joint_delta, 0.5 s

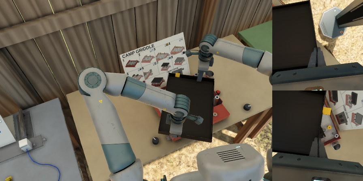R joints 105 23 -101 79 -76 88 -20, 696 -120 212, 0 -1 -100, 96 -27 0, 3. L joints 120 23 -104 136 -72 70 0, 378 65 212, 0 0 -100, -96 27 0, 3. Torso joints 729. Base. Camera -78 222 1239, 58 1 -82, -6 -100 -5

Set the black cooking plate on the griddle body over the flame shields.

R501507497489502503519497 L490521500478500519425498 T501 B500500500
